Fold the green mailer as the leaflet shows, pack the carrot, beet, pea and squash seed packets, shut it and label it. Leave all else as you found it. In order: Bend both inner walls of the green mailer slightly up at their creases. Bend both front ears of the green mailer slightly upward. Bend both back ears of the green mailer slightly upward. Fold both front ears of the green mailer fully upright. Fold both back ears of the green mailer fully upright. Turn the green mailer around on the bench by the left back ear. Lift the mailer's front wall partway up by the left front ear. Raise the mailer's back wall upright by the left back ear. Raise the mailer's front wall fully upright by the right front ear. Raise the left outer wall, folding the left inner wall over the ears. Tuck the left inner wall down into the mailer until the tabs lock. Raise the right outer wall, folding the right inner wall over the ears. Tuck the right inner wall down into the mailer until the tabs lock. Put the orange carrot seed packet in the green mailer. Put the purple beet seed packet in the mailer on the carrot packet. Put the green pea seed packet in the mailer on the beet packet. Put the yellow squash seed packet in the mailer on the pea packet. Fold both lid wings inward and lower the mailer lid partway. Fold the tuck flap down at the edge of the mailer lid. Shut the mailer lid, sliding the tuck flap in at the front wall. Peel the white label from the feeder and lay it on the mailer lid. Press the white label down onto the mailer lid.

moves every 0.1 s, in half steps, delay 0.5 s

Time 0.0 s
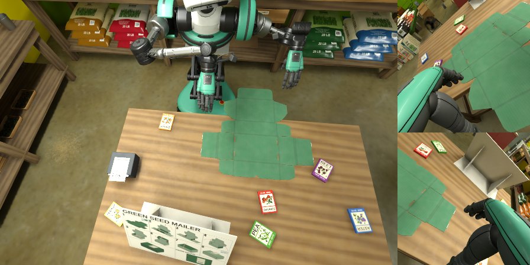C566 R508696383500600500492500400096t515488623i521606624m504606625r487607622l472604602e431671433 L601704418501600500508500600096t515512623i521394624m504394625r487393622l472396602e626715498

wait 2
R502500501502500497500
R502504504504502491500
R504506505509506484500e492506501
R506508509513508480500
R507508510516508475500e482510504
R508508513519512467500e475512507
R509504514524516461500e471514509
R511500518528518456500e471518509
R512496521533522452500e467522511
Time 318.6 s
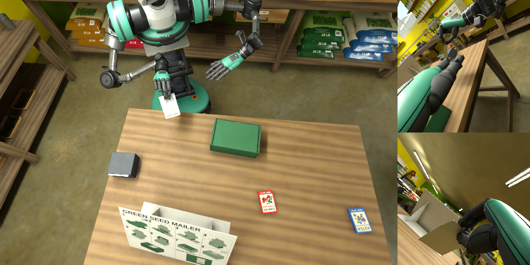C566 R459700389505552415515415449000t515542623i524552624m506552624r490543556l478542551e369725437 L528711430475596487586528543028t555396575i527357597m504349606r482355597l460377585e569688526

B527570464
B526568465
B526566466
R497498500 B526565467
B525563467
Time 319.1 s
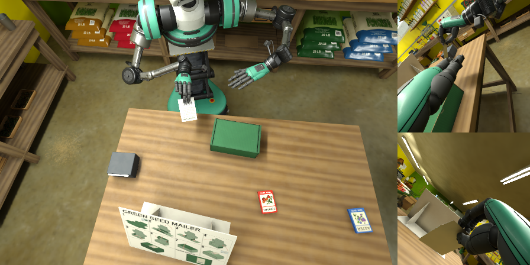C566 R484700382492552415508415448000t515542623i524552624m506552624r490543556l478542551e405725444 L559711413473596491591528530028t555396575i527357597m504349606r482355597l460377585e617688500

B523561469
B522558470
B521556472
B520552473
B519549475
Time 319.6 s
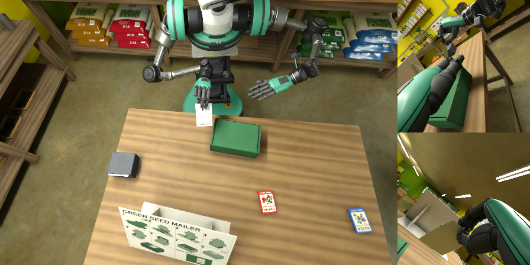C566 R502700375482552416502415447000t515542623i524552624m506552624r490543556l478542551e428725445 L580711397472596494594528519028t555396575i527357597m504349606r482355597l460377585e645688479

B518546476
B516543478
B514539480
B513535482
B512531484
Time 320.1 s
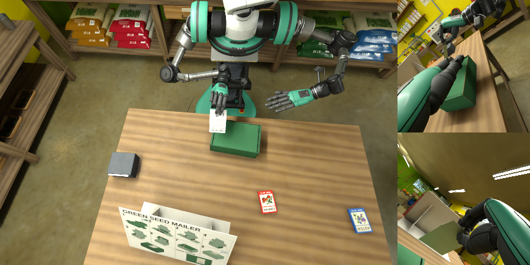C566 R520700366473552419496415447000t515542623i524552624m506552624r490543556l478542551e457725444 L600711379472596498596528508028t555396575i527357597m504349606r482355597l460377585e676688450

B510527487
Rt501513496i497490496 B508523489
B507518491
B505514492
B503510495
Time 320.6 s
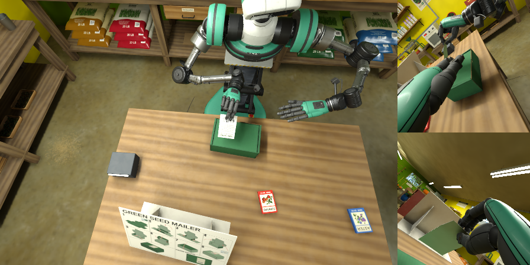C566 R530700359467552421492415448000t515542623i524552624m506552624r490543556l478542551e473725441 L611711366472596500596528502028t555396575i527357597m504349606r482355597l460377585e692688432

hold
hold
hold
hold
hold
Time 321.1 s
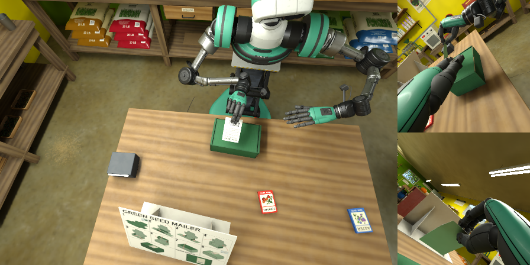C566 R534700356465552422490415448000t515542623i523552624m506552624r490543556l478542551e479725440 L615711360472596501596528499028t555396575i527357597m504349606r482355597l460377585e698688424

hold
R502520501 L479508485500504500500
R503542502 L455518469500506500500
R504554498500502500500 L439524458500510500500
R504552498 L435526454500510500500
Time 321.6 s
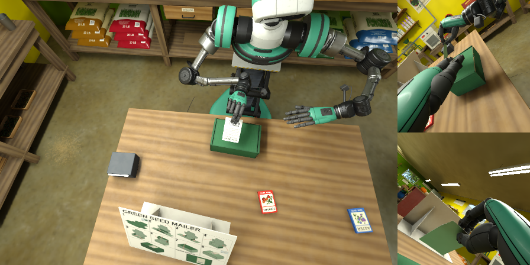C566 R535700356465552422490415448000t515542623i523552624m506552624r490543556l478542551e480725440 L615711360472596501596528498028t555396575i527357597m504349606r482355597l460377585e699688423

R505544506 L435526454498510499500
R505536516 L435526457498510499500
R505528521 L435524454498510499500
R503528522 L435526454498510499500
R503530520 L436530455497510500500
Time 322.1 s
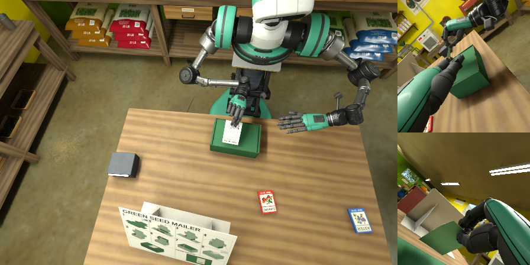C566 R536710356464552423490415448000t515542623i523552624m506552624r490543556l478542551e481727443 L605716352472596503596528493028t555396575i527357597m504349606r482355598l460377585e687700410

R504534518 L437534461499508502500
R502534517e496502512 L445540477500504500500
R504532515e496500509 L459544492498502499500
R503520510 L480530500
L494512501
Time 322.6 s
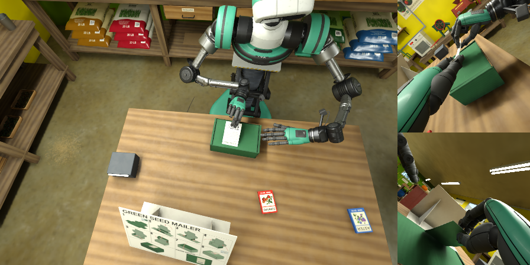C566 R537718360464552422490415448000t515542623i523552624m506552624r490543556l478542551e480729448 L588723340473596505595528484028t555396575i527357597m504349606r482355598l460377585e668706395

Rt501514494m500492495
hold
hold
hold
L477502508
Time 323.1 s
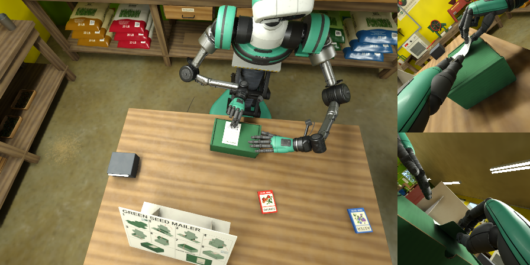C566 R537725363464552422490415448000t515542623i523552624m506552624r490543556l478542551e480730451 L579732336473596506594527481028t555396575i527357597m504349606r482355597l460377585e660708392

Rm498493496 L452508514
L436512520e476506492
L434512518
L437512518
L442516517
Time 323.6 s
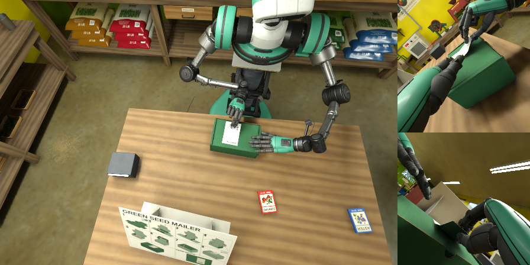C566 R537725363464552423490415448000t515542623i523552624m507552624r490543556l478542551e480730451 L577732337473596505594528481028t555396575i527357597m504349606r482355597l460377585e659709392

L458522513
L474526508
L489528504
L493528502
L494528501m500498497
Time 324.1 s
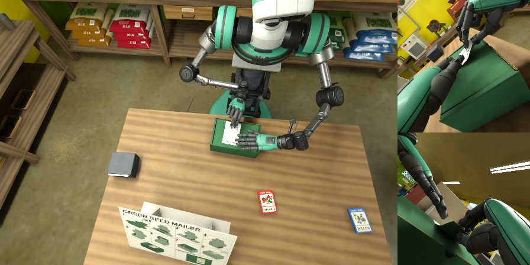C566 R537725363464552423490415448000t514542623i523552624m505552624r490543556l478542551e480730451 L562735341473596506594527481028t555396575i527357597m504349606r482355597l460377585e653710390

L496530502m500504504
L498526503m500501500
Lm500504504
Li500503503m499502501
L499518502i500503504m499505504r501502503
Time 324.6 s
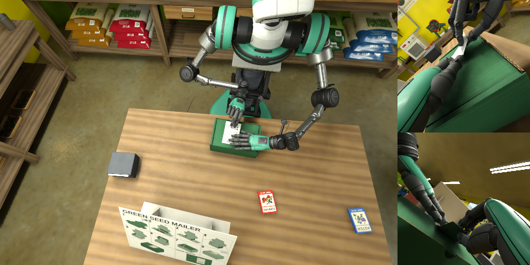C566 R537725363464552423490415448000t514542623i523552624m505552624r490543556l478542551e480730451 L556742342471596505594529481030t555396575i527356596m505345601r482355597l460377585e649714391

Rt501510496i498493496m500494497 L499516502i500504505m499505504
Rt500504499i499497499m500498499 L499514502i500504505m499506504r501503504
R498500499503500500500t500499500i500501500m500501500 L499512502
R498500496515500496500t500499500i501502500m500502500 Li500505505m499504501
R496498492532500494500t500498500i500502500m500502500 Li500505506m499504502r501504504
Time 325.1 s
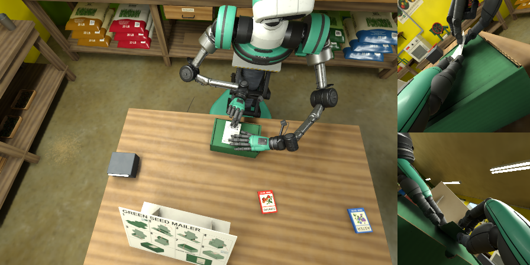C566 R537725363464552423490415448000t514542623i523552624m505552624r490543556l478542551e480730451 L556743342468595505593532482032t555396575i527354594m505344599r482354595l460377585e649715392

R494496491551498488500t500498500i500503500m500503500 Li500505506m499502502
R494494491563496482500t499494500i500506500m500505500r500499501l500499501e526506472 Li500505506m499502503
R498494493560494480500t499492501i501506501m500506501r500499502l500500503e541520481 Li500506506m499502504r501505505
R500494497550492480500t499491501i501505501m501505501r500498506l500499504e576546499 Li500506507m499503505
R502494501541494478500t499493501i501503501m501504501r500499504l501498506e629572521
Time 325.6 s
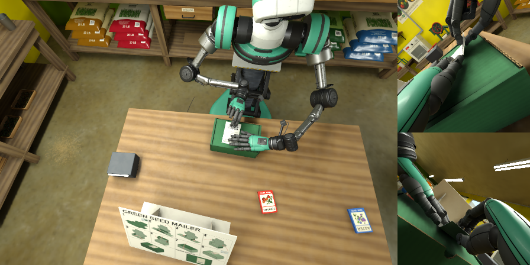C566 R537725363465558427488419442000t515540624i523553624m505554624r490543556l478542551e480730450 L556743342469595505593532482031t555396575i527355595m505345598r482353596l460377585e648715392

R500496510535496479500t499494500r500497504e651568528 Li499506507m499504505r500505506
R501498518527496480500t500495500i500501500r500498503l501499502e638544525 Lm499504506r499504505
R501496526516496485500r500499503l500500502e599524524
R501492528509498484500t500499500r500500502e573514522 Li497506507m499505506r498505506
R501486526505498486500t500503500r500500502e562508516 Lm499505506r498506507
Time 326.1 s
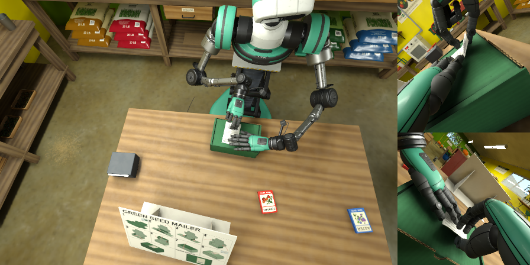C566 R537725362480590463483459410013t515533624i524560625m506560625r490541560l478541554e489735446 L556743342469595506593531481031t555396575i528355595m504345598r483354595l460377585e648715392

R502482521504498488500t500504500r500500502e554504508 Lm499505506
R502488511r500501501l501499501e532500501 Li497507507m499505506r497506506
R499496502500500497500r500501501 Li497507506m499506507r497506506
hold
L502516497m500506507
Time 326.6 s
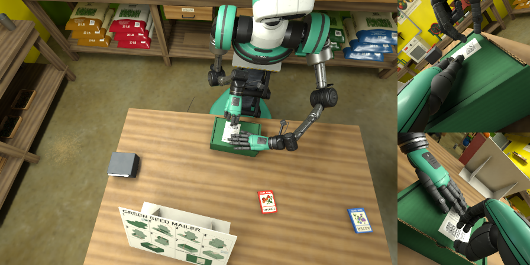C566 R538724369497598479481479404019t515528624i524562625m506562625r490539564l478540559e520745453 L556743343469595505593531480031t555396575i528356596m504345599r484354596l460377585e648715392

Li498507507m500506507
Li498507507m500507507
R501500496 Lr497505506
Lm501507508
Li498507507
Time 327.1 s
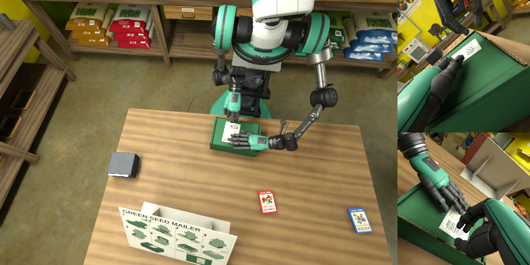C566 R538722371501598480481480404015t515531624i524562625m506562625r490540566l479539560e527746454 L556742343469595505593532480029t555396575i527358597m504345601r483355598l460377585e648715392

hold
Lr497506506
R498502496t500499500i500501500m500501500 Lm501506507
R484502488506506499500t500493500i500507500m500507500 Li498506507m501507507
R458500476513516500500t500492500i500508500m500508500 Lr497505505
R435498464518524499500 Li498505506m501507507r497504504
R421498456521530498500e478474429 Li498504504
R422504457520528500500e469474437 Li498504504r498503503
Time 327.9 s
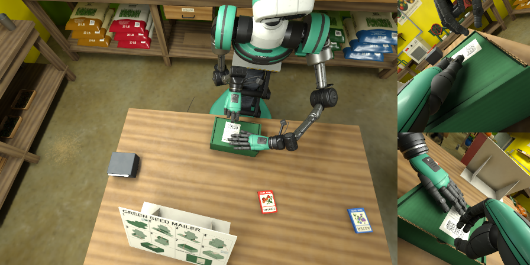C566 R539722371501598480481480404015t515531624i524562625m506562625r490540566l479539560e527746454 L555742343469595505593532480029t555396575i527358598m504346602r483356599l460377585e648715392

R435514464516524499500e473482460 Li498504504r498503503
R459522477510516500500 Li498503504r498503503
R480524490
R495526496 Lm501508508
R498528499500500500500 Li499503504
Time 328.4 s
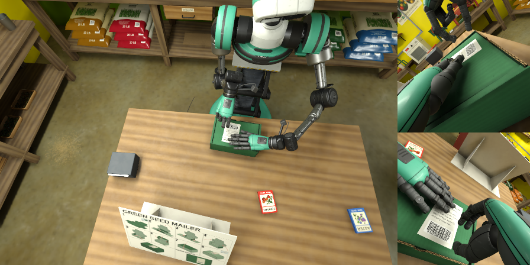C566 R527722365500600492466492406031t515524624i524570625m506570625r490540566l479539560e526742443 L556742343468595505593532480029t555396575i526358598m504346602r482356598l460377585e648715392

R500520497 Li499504504
R500512500 Li499503503
R500512500 Li499504504m501508509r499504503
Rm500501502 Li499503502m501508509
hold
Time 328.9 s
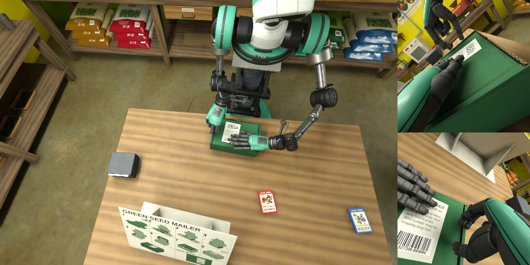C566 R517727361500600500455500411031t515524624i524570625m506570625r490540566l479539560e522741439 L556742343469595505593532480030t555396575i526357597m504346601r482355597l460377585e648715392

R500514500m500501503 Li499502502m501509509
R498518499 Li499502501r500502503
R498520499m500501503 L506518509i500502501
L508518526i500502500
Rm500503504 L511516538i501501499r501503504
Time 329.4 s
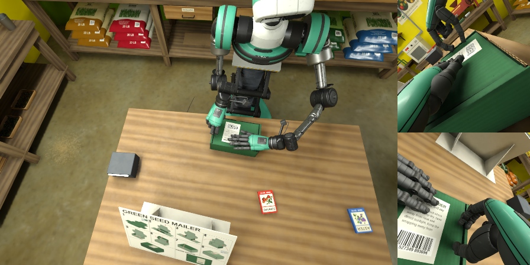C566 R517728361499600499455498411031t515524624i524570625m506570624r490540566l479539560e522741441 L556742343469595505593532481029t555396575i526358598m504346601r481356598l460377585e648715392

Rm500504504 L511516546500502490500i502500498r502503503
L511514546i502501499m504509509r503503504e530500513
Rm500505504 L510512547i501501499e529498511
Rm500506505 L510512547i500502502m505509509r503503504e528500513
L511512546500504493500i500500502m505509509r502503503e525502513
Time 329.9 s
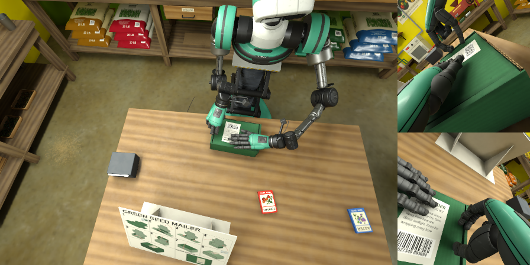C566 R517728360499600498455497411030t515523624i524570625m506568624r490540566l479539560e522741441 L556742345469595505593532482029t555396575i525357598m503346601r480356598l460377585e650715393

Rm500507505 L506510542m505509509r502502502e520500510
L497510540m505509509r502502502
Rm500508504 L484510528i500499500r502502502
L471510509i500499499
Rm501509504 L468510483
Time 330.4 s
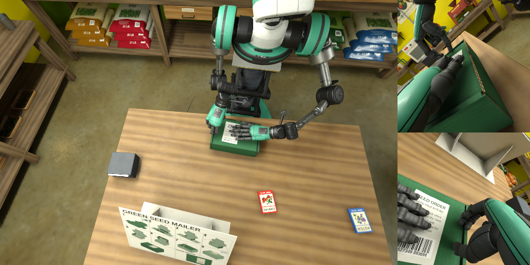C566 R517728360499600498455497411030t515523624i524570625m506568624r490540566l479539560e522741441 L559742356470595505593531482028t555396575i527358596m502347602r482355598l460377585e659717398

L475510459r500501501
L483512445m500508508r499501501
Rm500509505 L486512438m496507508r498501501
L488512436m494507508r498501501
L489512437m492508509r497501501
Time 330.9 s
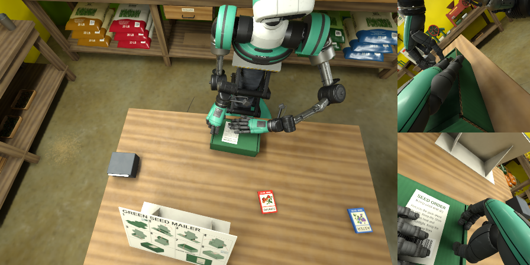C566 R517728360498600498455497411031t515523624i524570625m506568625r490540566l479539560e522741441 L557742364470595505593531481029t555396575i527357597m507348603r484356599l460377585e660718399

L500512443m492508509
Rm500510504 L517512453i500500501m492508509
L538512466502498491500m494509509
L552512477m494510510
Rm500511504 L553512492i500501500m495510510
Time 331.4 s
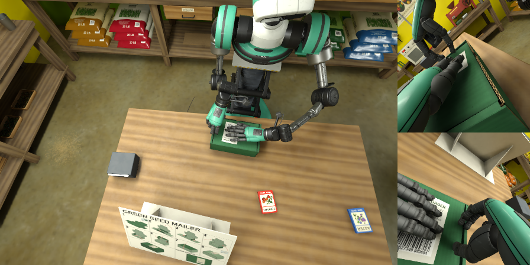C566 R517728360498600497455497411031t515523624i524570625m506569625r490540566l479539560e522741441 L552742352469595506593531480029t555396575i527357597m512347602r484355597l460377585e650716394

L546512515i500501501
L535512533m499510511r500502503e549502519
Rm500512505 L524512545i500501501m501511511r501502503e547502520
L515512554m501511511e542504524
L513512557m503510510r502502502e539504524
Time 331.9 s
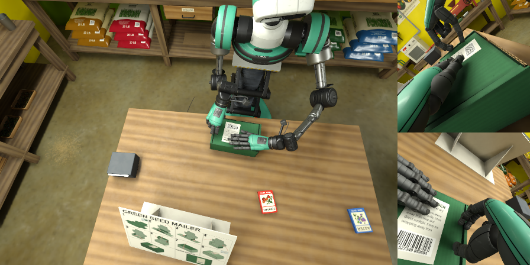C566 R517728360499600497455497411031t515523624i524570625m506569625r490540566l479539560e522741441 L559742342470595506593530480030t555396575i527356596m503345600r482355597l460377585e650714392

Rm501513505 L513512557m505510510r502502502
L513512557m507509510r502501501
L511512543m508509510
L506512522m508509509
Rm500513505 Lm507509509
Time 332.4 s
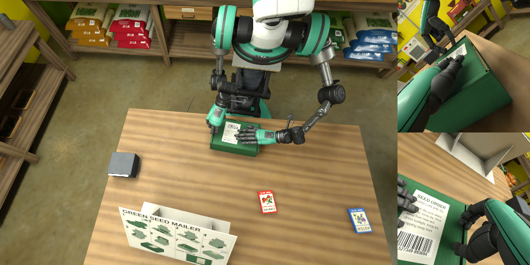C566 R517728360499600498455497411031t515523624i524570625m506569625r490540566l479539560e522741441 L565742353470595505593530481029t555396575i527357597m496347602r481355598l460377585e662716399

Rm500514505 L500510500m508509509
Ri500501500m500515505 Lm509509509
R500506500504500498500t500494500i500507500m500522504 L500498500m509509509
R500480500500500500500t500488500i500512500m500530502 L500478500m508509509
R500456500488500506500t500483500i500516500m500536499 L501458498
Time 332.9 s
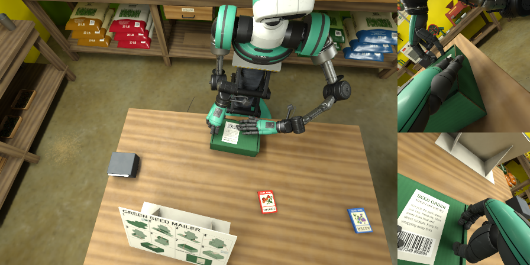C566 R517728360498600498455497411031t515523624i524570625m506569625r490540566l479539560e522741441 L568742363470595505594530481029t555396575i527357597m499347602r483355598l460377585e668716403

R502436504474500511500t500482500i500517500m500518496 L503446500m503506505r499499499
R504432508469500515500t500484500i500515500m500502498 L521440498m496496496
R504434508468498516500m500493500 L548440493500500500500m494492492
R504436505468498516500m500493500 L571442485
R505440504469500515500e470498503 L580444482m497495495
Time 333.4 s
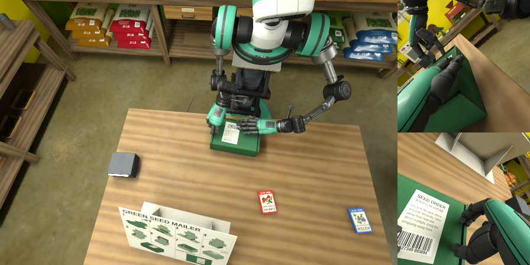C566 R517725360498600497455496411054t515516624i524578625m506592628r490540566l479539560e521741439 L568739363472596506594529481026t555396575i527357597m510353608r483356599l460377585e668715401

R503456502477500511500e466496499 L583444482
R499480502 L583444482
L585444483e538462516
R500500500500500500500 L585444483e535462516
L586444482e529466514
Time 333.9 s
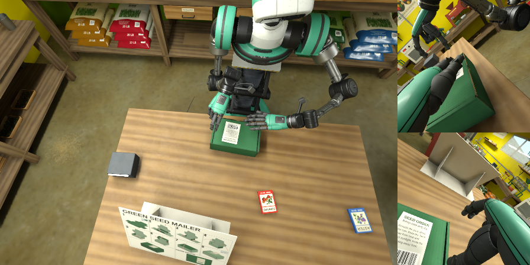C566 R517709361486595472458468415084t515497624i524596625m506598625r490540566l479539560e518741440 L576725361473596505594528481028t555396575i527357597m506349604r482355598l460377585e673710401

L585446483e524470511
R500502500 L576450484
L565458486
L544470491
hold
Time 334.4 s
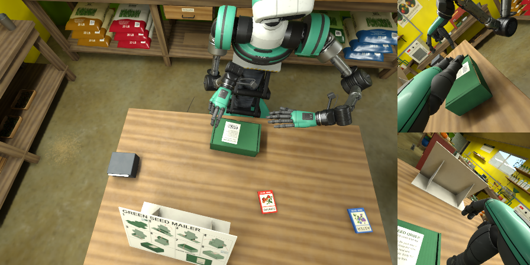C566 R517703361481591462460458419084t515497624i524596625m506596625r490540566l479539560e514740440 L599710357473596505594528480029t555396575i527357597m505347602r482355598l460377585e683700406

L503498500
hold
hold
hold
hold
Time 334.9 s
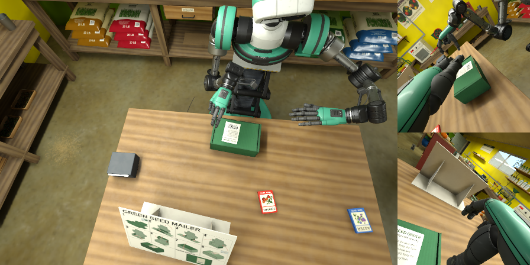C566 R517703361481591462460458419084t515497624i524596625m506596625r490540566l479539560e514740440 L617698353472596506594528480029t555396575i527357597m505347602r482355598l460377585e688694408

R498500503 L500502500
hold
hold
hold
hold
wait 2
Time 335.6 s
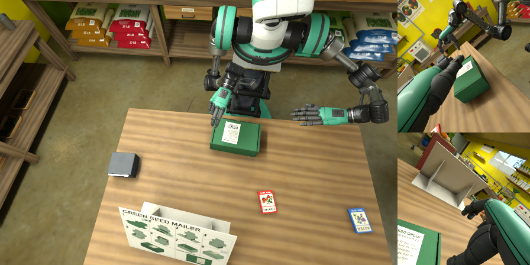C566 R517703361481591462460458419084t515497624i524596625m506596625r490540566l479539560e514740440 L617698353473596506594528480029t555396575i527357597m505347602r482355598l460377585e688694408

hold
hold
hold
hold
hold
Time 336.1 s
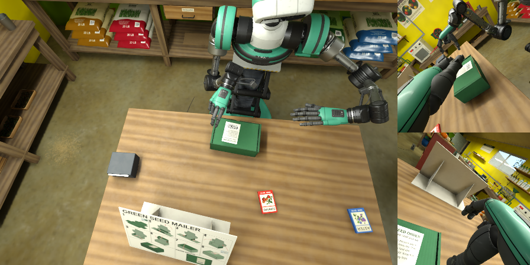C566 R517703361481591462460458419084t515497624i524596625m506596625r490540566l479539560e514741440 L617698353473596506594528480029t555396575i527357597m505347602r482355598l460377585e688694408

hold
hold
hold
hold
hold
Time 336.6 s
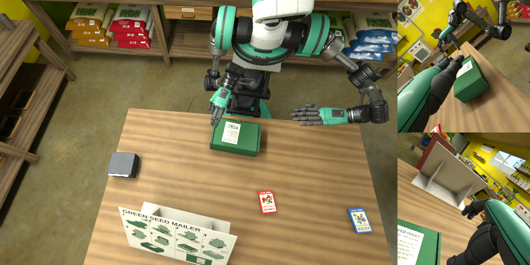C566 R517703361481591462460458419084t515497624i524596625m506596625r490540566l479539560e514741440 L617698353473596506594528480029t555396575i527357597m505347602r482355598l460377585e688694408

done
